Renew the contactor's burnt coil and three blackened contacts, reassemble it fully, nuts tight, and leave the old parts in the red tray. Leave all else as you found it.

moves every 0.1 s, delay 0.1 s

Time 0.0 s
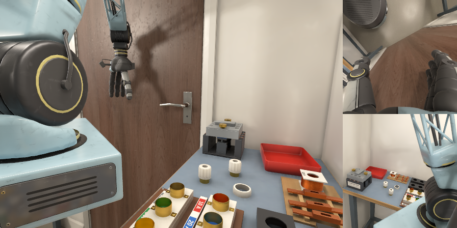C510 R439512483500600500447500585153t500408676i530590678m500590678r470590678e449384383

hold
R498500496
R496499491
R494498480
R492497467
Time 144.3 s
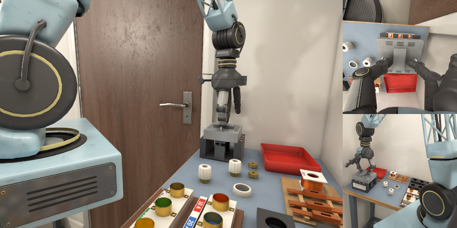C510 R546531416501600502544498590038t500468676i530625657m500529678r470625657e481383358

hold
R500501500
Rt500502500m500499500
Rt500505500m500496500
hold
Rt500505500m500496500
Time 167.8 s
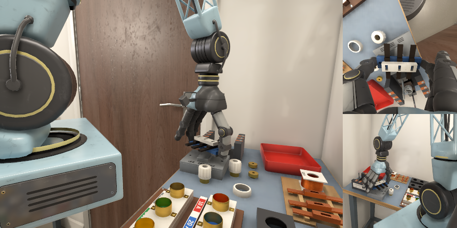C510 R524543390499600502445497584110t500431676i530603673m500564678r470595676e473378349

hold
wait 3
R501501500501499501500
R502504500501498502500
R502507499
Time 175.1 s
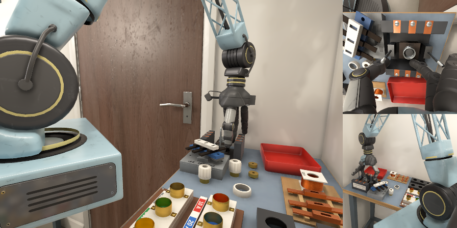C510 R549545409493600493544509589052t500461676i530623658m500536678r470625657e492390367

R497500508501493502500i500503497
R497500505500495502500i500502498
Ri500503497
R499500501500499500500
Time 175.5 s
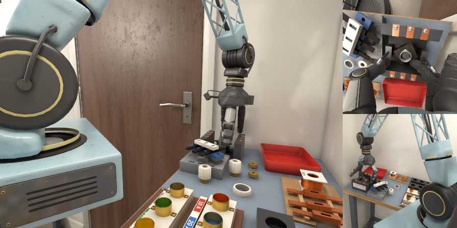C510 R549545412492599493538510592053t500461676i530621660m500538678r470625657e493391367

hold
Ri500503497
Ri500503497m500498499
R500498500
R500493500i500503497
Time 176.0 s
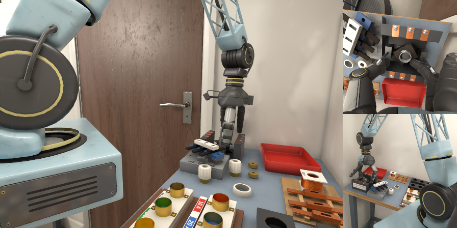C510 R549545412492599493538510592053t500461676i530619662m500538678r470625657e493390367

R499485500i500503497
R499475500i500503497m500497499
R500469500i500503497m500499500
R500469500500501500500m500500501
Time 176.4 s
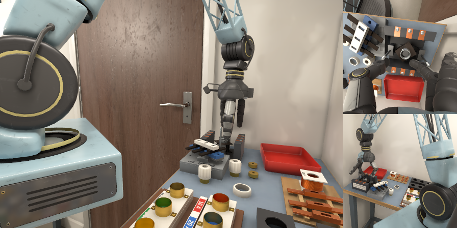C510 R548534412492599493538509592051t500461676i530616664m500535677r470625657e488387363

R499476500501506500500m500501501
R498486503502516499500i500506495
R497495505502525497500i500506495
R495500506502532495500
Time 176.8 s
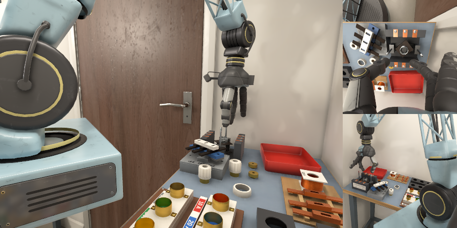C510 R548529413493600497557506582052t500461676i530617663m500536678r470625657e482384361

R494501507502533495500i500505496
R495500507502531495500i500505496
R496501506501526496500i500505496
R497501504501518497500i500504496
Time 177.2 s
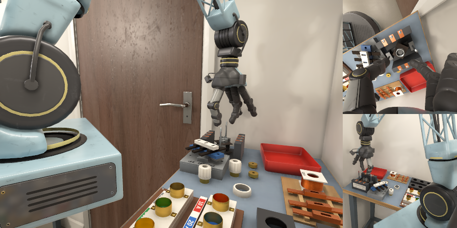C510 R546529416500600501587500549052t500461676i530622659m500536678r470625657e477382362

R498501501500510498500
R499500500500504499500i500503497
Ri500505496
hold
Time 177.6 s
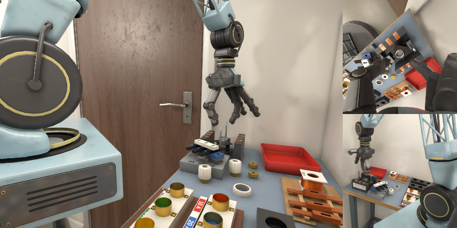C510 R545529416502600501592498540052t500461676i530622659m500536678r470625657e476382363

Ri500503497
hold
hold
R500500500
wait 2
R500504500
R500509500
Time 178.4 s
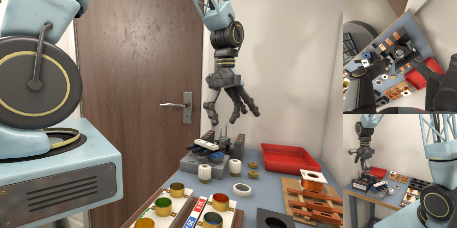C510 R545529416502600501592498540052t500461676i530625656m500536678r470625657e476382363

R500517500
R500523500
R500528500
R500529500
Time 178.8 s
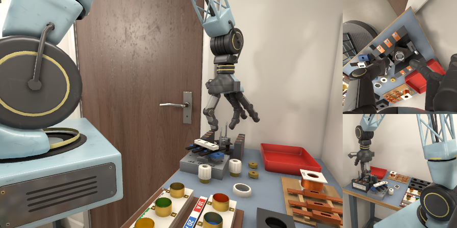C510 R545539417502600501592498540052t500461676i530625656m500536678r470625657e481385367

R499526500
R500520500
R500514500
R500509500
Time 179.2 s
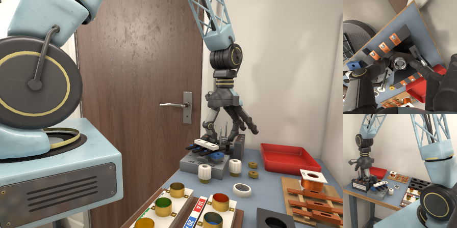C510 R545547416502600500592498540052t500461676i530625656m500536678r470625657e486389371

R500505500
hold
hold
Rt500501500m500498500
Rt500505500m500495500
